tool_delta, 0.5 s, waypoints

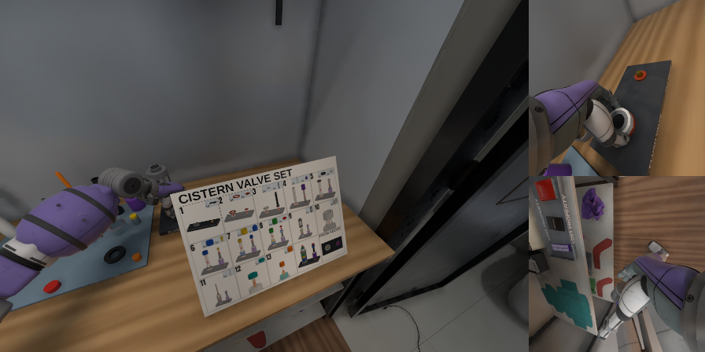R 115 660 -47, -96 12 26, 17 97 15, 96, tips 15 -12 123, 21 106 124, 4 106 125, -13 107 122. L -302 474 428, -1 100 0, -37 0 -93, 48, tips 16 -14 125, 24 -77 126, 6 -77 125, -10 -41 59. Base. Head 9 37. Camera 1336, 0 61 79, 100 0 0

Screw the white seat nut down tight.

R500500500t500500500i500500500m500500500r500500500 L501501500502500594486t501471494i499515498m500516496r500499497 B500500500
